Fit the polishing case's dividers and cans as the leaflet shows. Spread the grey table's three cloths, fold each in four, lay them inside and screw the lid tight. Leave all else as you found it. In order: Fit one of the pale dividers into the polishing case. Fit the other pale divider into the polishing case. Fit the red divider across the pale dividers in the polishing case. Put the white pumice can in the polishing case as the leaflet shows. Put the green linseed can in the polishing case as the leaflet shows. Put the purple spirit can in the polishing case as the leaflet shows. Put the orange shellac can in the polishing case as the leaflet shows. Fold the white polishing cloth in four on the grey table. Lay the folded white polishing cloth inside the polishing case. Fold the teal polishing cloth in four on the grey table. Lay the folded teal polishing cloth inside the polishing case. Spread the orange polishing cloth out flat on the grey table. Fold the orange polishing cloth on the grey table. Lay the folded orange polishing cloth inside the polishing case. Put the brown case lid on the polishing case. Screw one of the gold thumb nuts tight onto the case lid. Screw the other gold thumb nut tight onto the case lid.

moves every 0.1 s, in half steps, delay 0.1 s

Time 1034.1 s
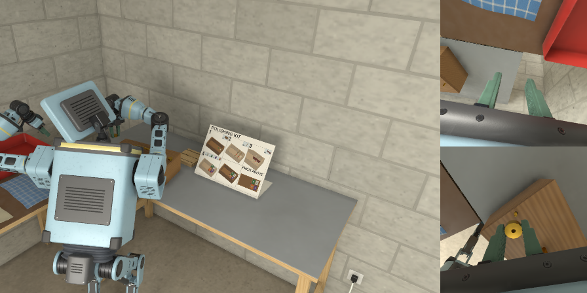C528 R362740705499600500571500570026e433701677 L273731689529587540420500559039e227729612

R504530502
R502524502
R500518500
R500514500
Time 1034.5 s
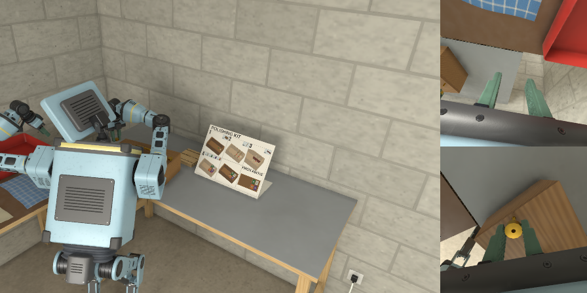C528 R363747706499600500571500571026e434704678 L273731689529587540420500559039e227729612

R500508500
R500504500
hold
hold
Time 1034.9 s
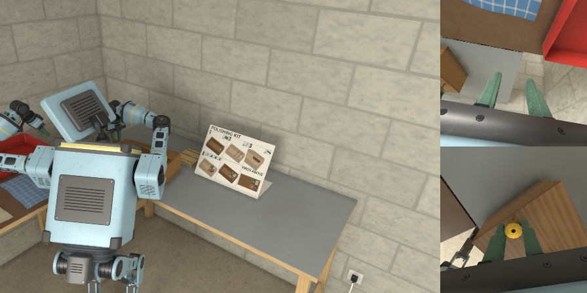C528 R363748706500600500571500571026e435705678 L273731689529587540420500559039e227729612

hold
R500500500
R500502500
R500504500
R500504500e500492498
R500504500e502494498
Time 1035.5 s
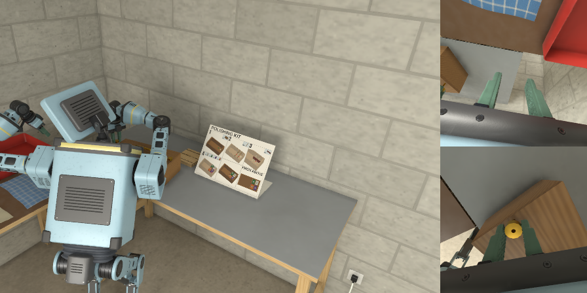C528 R363749706499600500571500571026e435705678 L273731689529587540420500559039e227729612

R502506500
R500508500
R500506500
R500506500
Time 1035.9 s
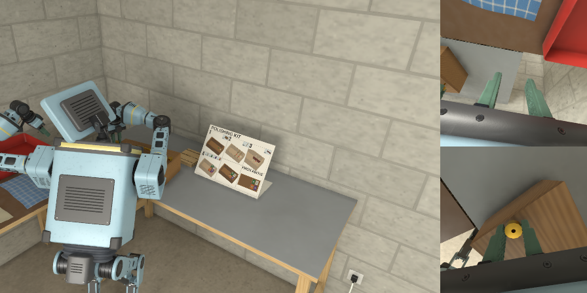C528 R363750706499600500571500571026e435705678 L273731689529587540420500559039e227729612

R500506500
R500506500
R500506500
R500506500
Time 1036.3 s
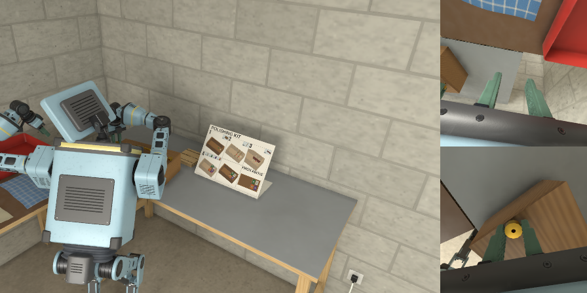C528 R363752706500600500571500571026e435706679 L273731689529587540420500559039e227729612

R500506500
R500506500
R500504500
hold
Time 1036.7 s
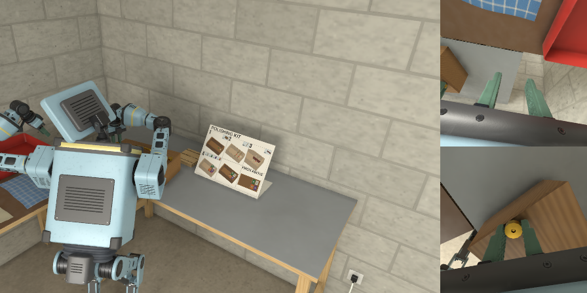C528 R363753706499600500571500571026e435707679 L273731688529587540420500559039e227729612

hold
R500504500
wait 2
R500504500500538500500
R500504500500574500500e502490496
R500504500500586500500
R500502500500590500500
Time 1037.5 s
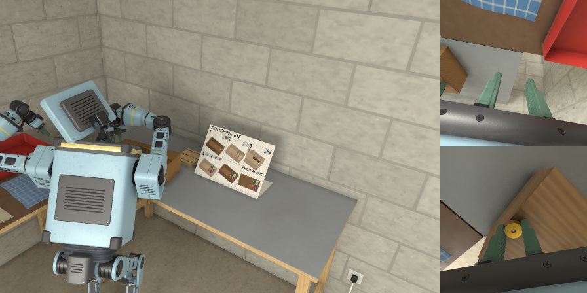C528 R363753706500600500597500526026e435705678 L273731688529587540420500559039e227729612

R500502500500590500500e500488496
R500502500500588502500
R500502500500588502500e500482494
R500502500500588500500
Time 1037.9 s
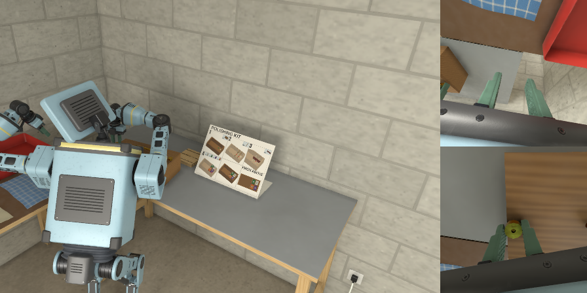C528 R363753706500600500595500468026e435702677 L273731689529587540420500559039e227729612

R500502500500590500500
R502502500500588500500e500484494
R502502500500588500500
R502502500500588500500
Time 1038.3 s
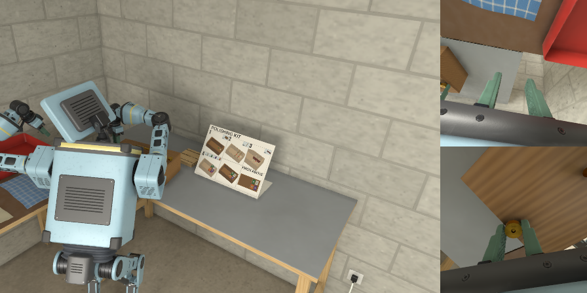C528 R363753706500600500554500416026e434699676 L273731689529587540420500559039e227729612

R502502500500588500500e498482492
R502502500500588500500
R502502500502590500500
R502502500502588500500e500480490
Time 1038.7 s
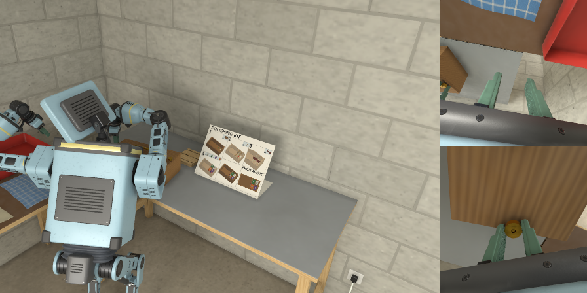C528 R362753706500600500481500402026e434696675 L273731689529587540420500559039e227729612

R502502498500586500500
R502502498500588500500e496480490
R502502498500588500500
R502502498500588500500e494478488
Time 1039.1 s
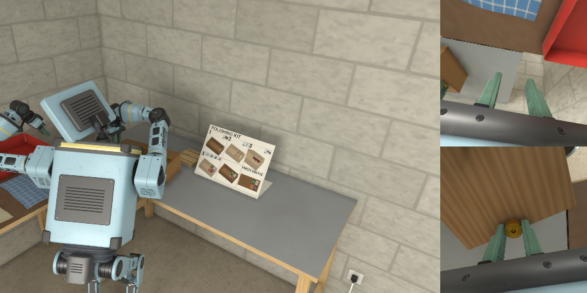C528 R363753706500600500430500429026e433691673 L273731689529587540420500559039e227729612

R502502498500588500500
R502502498500588500500
R502502498500588500500e498496498
R500502498500588500500
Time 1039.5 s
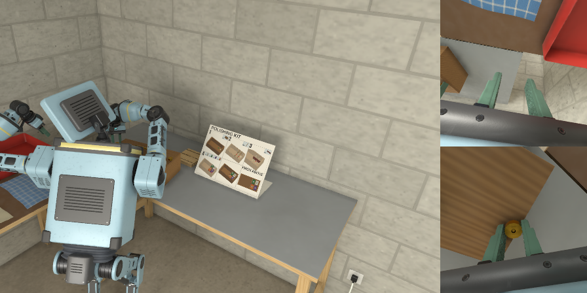C528 R363753706500600500401500488026e431688671 L273731689529587540420500559039e227729612

R500502498500588502500e502500500
R500502498500588502500
R500500498500588502500e504504502
R500500498500588500500
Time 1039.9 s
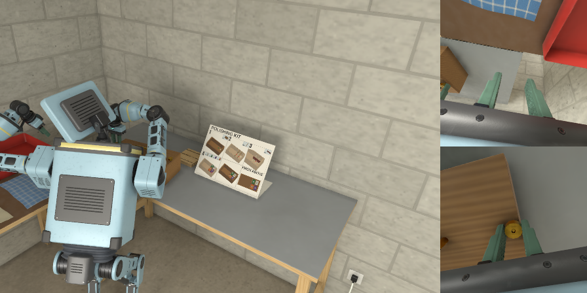C528 R363753706500600500415500553026e431688671 L273731689529587540420500559039e227729612

R500500498500588502500e500498500
R500500498500586502500e504502502
R500500498500586500500
R500500498500582500500
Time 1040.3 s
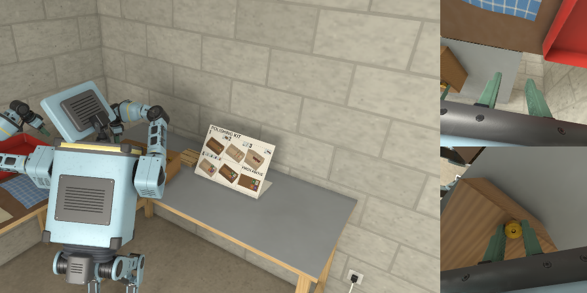C528 R363753706500600500473500596026e431688671 L273731689529587540420500559039e227729612

R500500498500552502500
hold
R500500498500502500500
hold
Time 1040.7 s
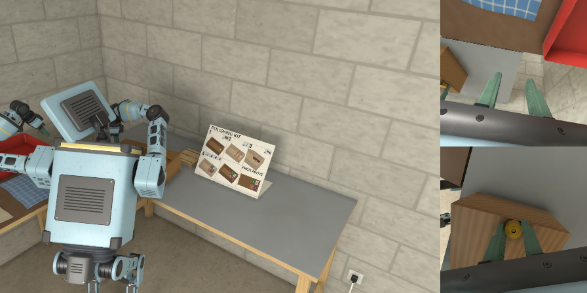C528 R363753706500600500489500599026e431687670 L273731689529587540420500559039e227729612

R500500498500498500510
R500502498500498500509
R500502500
R500500502
hold
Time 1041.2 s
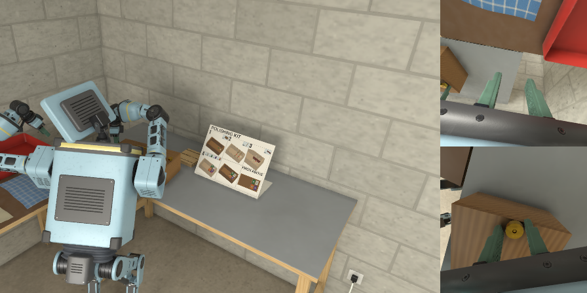C528 R363753706500600500488500599035e431687670 L273731689529587540420500559039e227729612

hold
R500500500500494500500
R500500500500456500500
R500500500500418500500e508516510
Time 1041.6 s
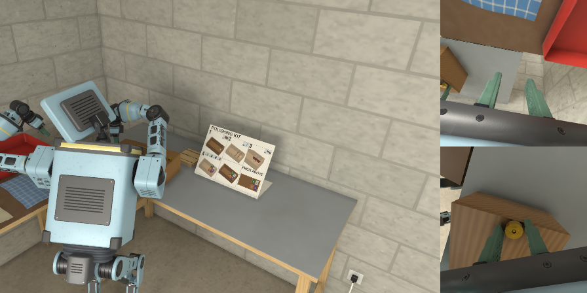C528 R363753706500600500474500597035e432688671 L273731688529587540420500559039e227729612

R500500500500400500500
R500500500500398498500e508520510
R500502500500396498500
R500500500500396500500e508524512
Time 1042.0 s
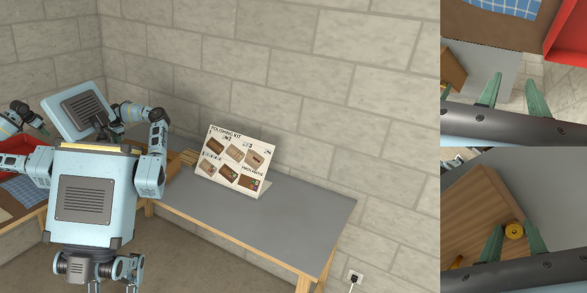C528 R363753706500600500414500551035e433693673 L273731689529587540420500559039e227729612

R500500502500398500500
R500500502500398500500e504518508
R500500500500396500500
R500500500500396498500
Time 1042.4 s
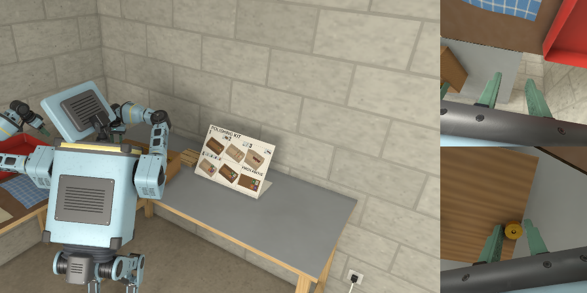C528 R363753706499600500403499476035e435697676 L273731689529587540420500559039e227729612

R500502500500396498500e502516506
R500500500500398500500
R500500500500398500500
R500500500500396498500e498516506
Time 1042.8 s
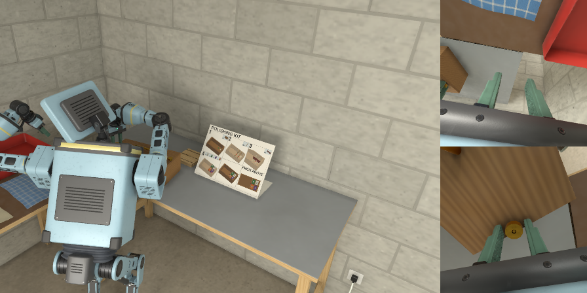C528 R363753706499600500449500414035e435702677 L273731689529587540420500559039e227729612

R500500500500398498500
R500500500500398500500e502512504
R500502500500398500500
R500500500500396500500
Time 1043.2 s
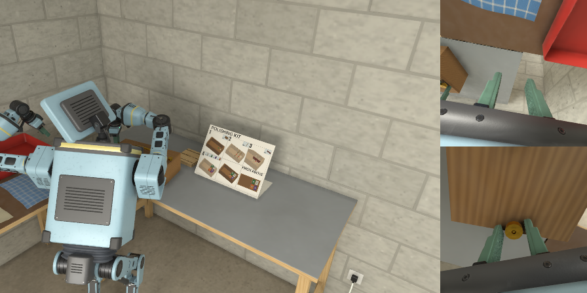C528 R363753706499600500525500403035e435705678 L273731689529587540420500559039e227729612

R500500500500398498500e498512504
R500500500500398498500
R500500500500396500500
R500500500500396500500e502510502
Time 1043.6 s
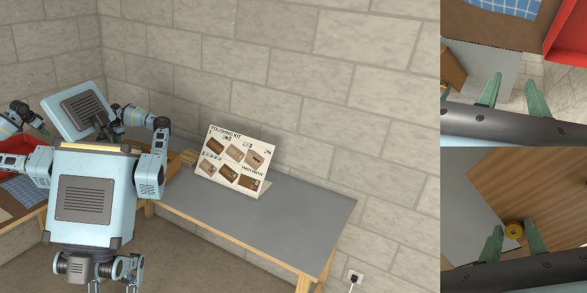C528 R363753706499600500591500458035e435708679 L273731689529587540420500559039e227729612

R500500500500398500500
R500500498500396500500
R500500500500398498500e498508502
R500500502500406498500
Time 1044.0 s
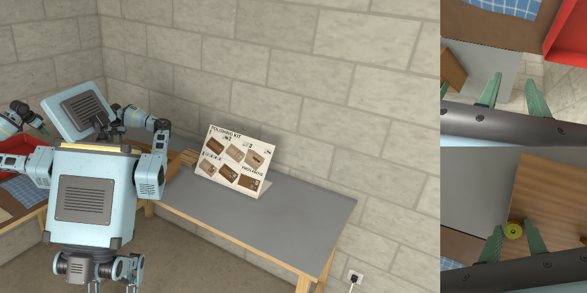C528 R363753706500600500594500533035e435710680 L273731689529587540420500559039e227729612

R498500500500440500500
hold
hold
R500500500500500500465
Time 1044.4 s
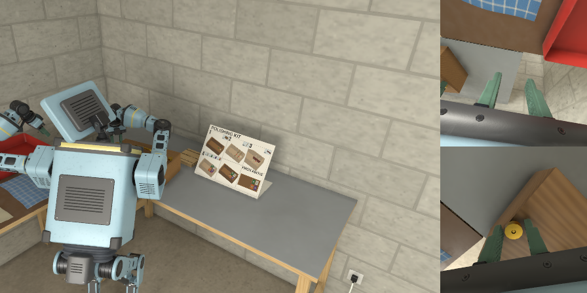C528 R363753706500600500587501549035e435711680 L273731689529587540420500559039e227729612

hold
hold
hold
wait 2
R500500500500542500500
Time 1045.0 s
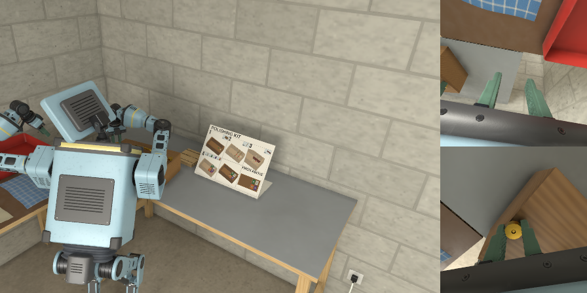C528 R363753706500600500587501549024e435711680 L273731689529587540420500559039e227729612

R500500500500584500500e504488496
R500500500500598500500
R500500500500598500500
R500500500500598502500e504486496
